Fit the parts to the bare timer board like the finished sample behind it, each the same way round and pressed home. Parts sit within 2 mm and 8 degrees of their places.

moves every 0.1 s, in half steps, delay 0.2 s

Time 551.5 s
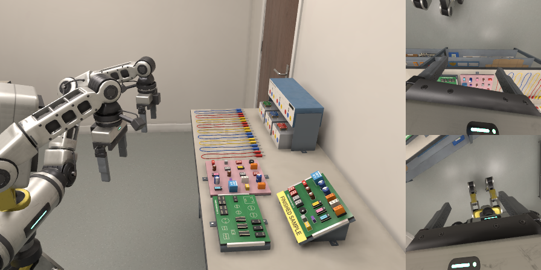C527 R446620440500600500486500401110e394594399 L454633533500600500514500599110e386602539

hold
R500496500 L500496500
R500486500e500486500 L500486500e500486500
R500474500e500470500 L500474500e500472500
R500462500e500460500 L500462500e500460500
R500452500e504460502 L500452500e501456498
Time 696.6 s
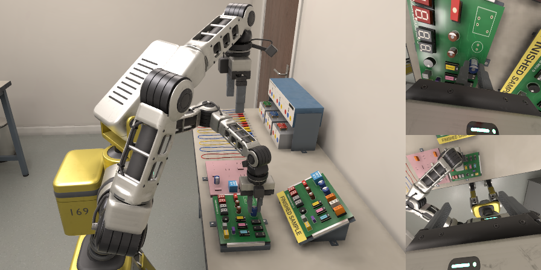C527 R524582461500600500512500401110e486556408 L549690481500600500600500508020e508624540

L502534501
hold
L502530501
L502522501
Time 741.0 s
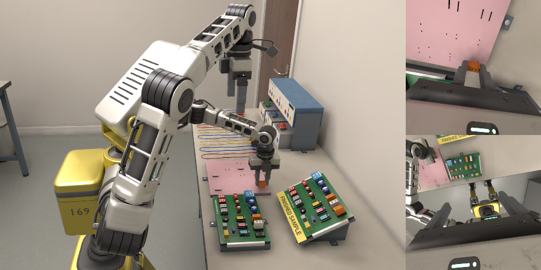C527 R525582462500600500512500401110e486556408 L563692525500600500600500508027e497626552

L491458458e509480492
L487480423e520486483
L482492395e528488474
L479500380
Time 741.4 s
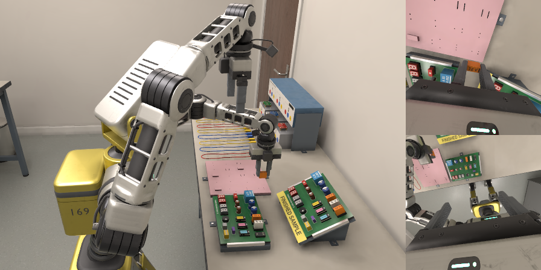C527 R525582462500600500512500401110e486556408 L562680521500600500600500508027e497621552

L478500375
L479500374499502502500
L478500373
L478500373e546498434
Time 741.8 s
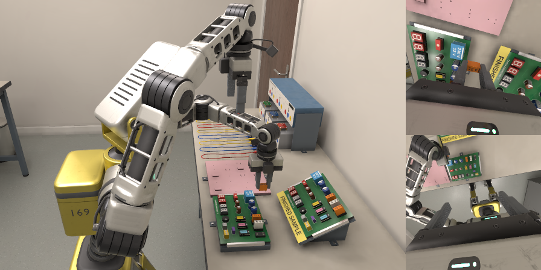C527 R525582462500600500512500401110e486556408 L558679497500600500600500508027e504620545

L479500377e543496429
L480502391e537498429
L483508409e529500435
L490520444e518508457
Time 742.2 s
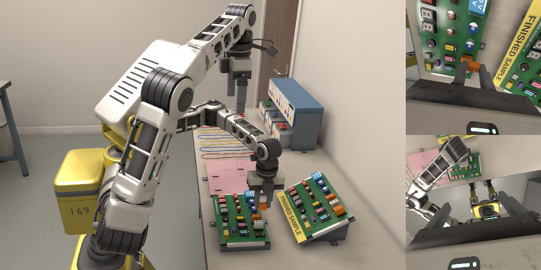C527 R525582462500600500512500401110e486555408 L553679469500600500600500507027e514619530

L497532473
L500534494
L498528499
L500518500
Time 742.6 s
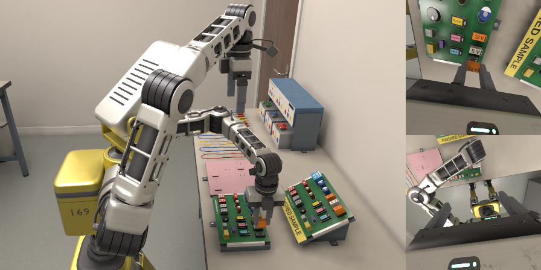C527 R525582461500600500512500401110e486556408 L551683456500600500600500508027e519621520

L500512500
hold
L500502500
hold
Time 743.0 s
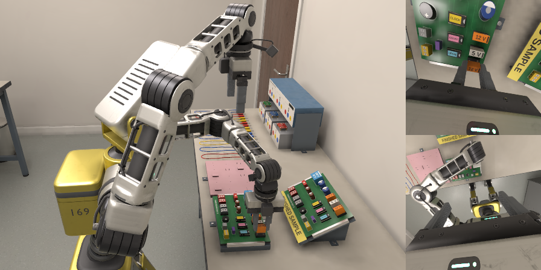C527 R525582462500600500512500401110e486556408 L550687456500600500600500508027e519624520

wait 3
L500502500
hold
L500504500
hold
L500502500
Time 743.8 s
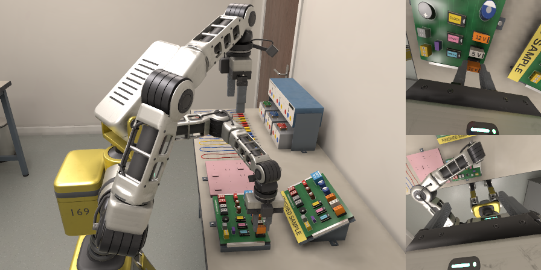C527 R525582462500600500512500401110e486556408 L550688456500600500600500507027e519624520

L500504500
L500506500
L500514500
L500524500
L500532500
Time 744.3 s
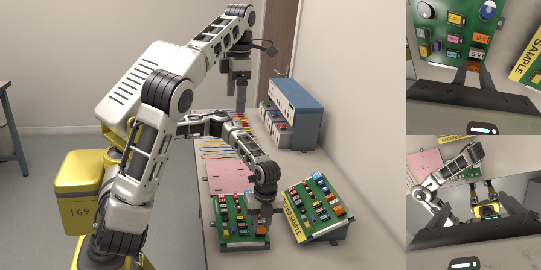C527 R525582462500600500512500401110e486556408 L550688456500600500600500507027e519624520

L500540500
L500544500
L500546500
hold
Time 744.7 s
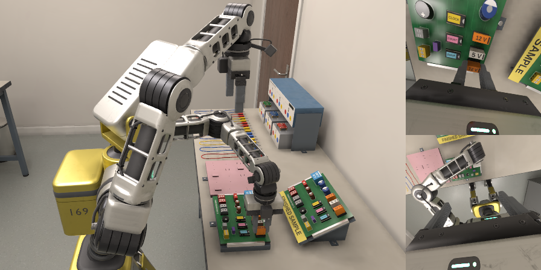C527 R524582462500600500512500401110e486556408 L550689456501600500600499507027e519625520

L499540502
L500528500
L500514500
L500506500
L500500500
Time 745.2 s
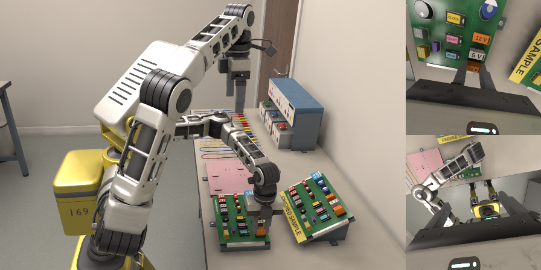C527 R524582462500600500512500401110e486556408 L550690456500600500600500507027e519626520

L500498500
hold
hold
L500498500500500500510
L500498500500500500506
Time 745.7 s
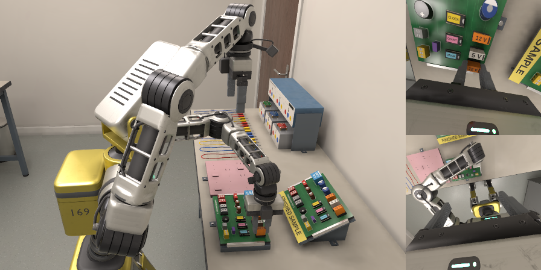C527 R525582461500600500512500401110e486556408 L550690456500600500600500507027e519626520

hold
hold
L500494500
L500484500
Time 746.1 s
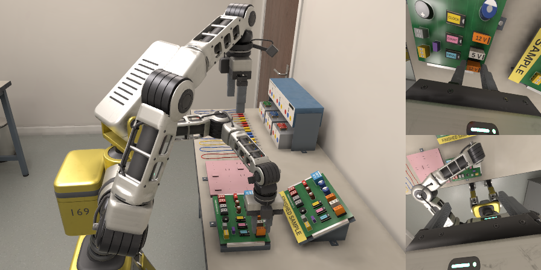C527 R525582462500600500512500401110e486556408 L550689456500600500600500507033e519625520

L500466500
L499450502e500468500
L499430502500500500507
L496412499
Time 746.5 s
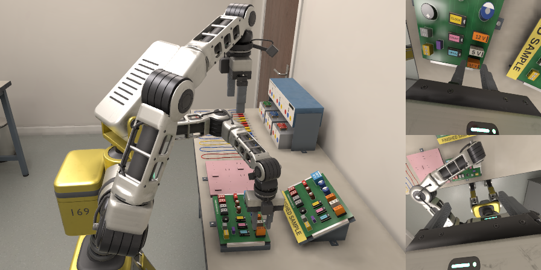C527 R525582462500600500512500401110e486556408 L550684456500600500600500507033e519624520

L486410498500500500532
L474420499
L460442497502500501539
L446470496e491476513
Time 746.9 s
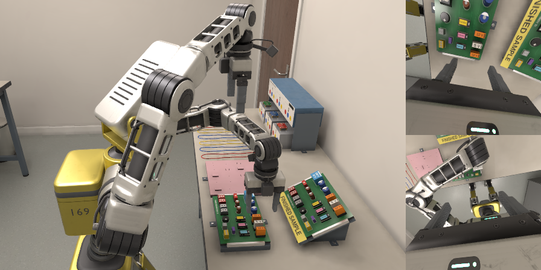C527 R525582462500600500512500401110e486556408 L548666456501600500600500507073e518615521

L446492496
L457502498
L474504499
L489502498
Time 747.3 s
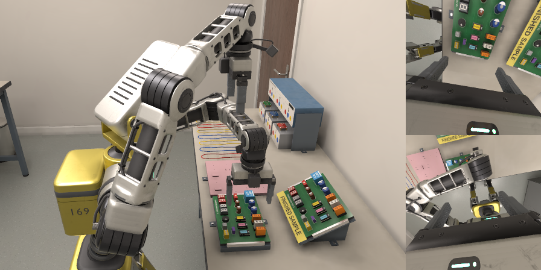C527 R525582462500600500512500401110e486556408 L538660455500600501600500507110e516609523

hold
hold
hold
hold
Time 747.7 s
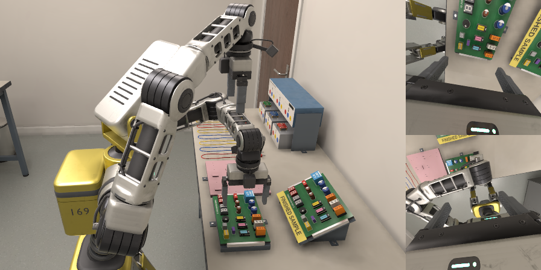C527 R525582462500600500512500401110e486556408 L535661455500600500600500508110e516609524

hold
hold
hold
hold
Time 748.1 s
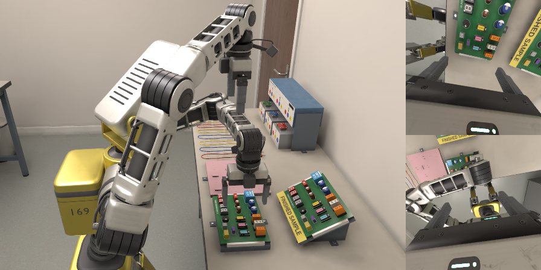C527 R525582462500600500512500401110e486556408 L535661455500600501600500507110e516610524

hold
hold
hold
hold
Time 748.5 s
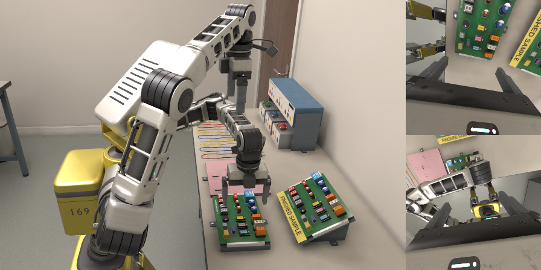C527 R525582462500600500512500401110e486556408 L535661455500600501600500507110e516610524

done
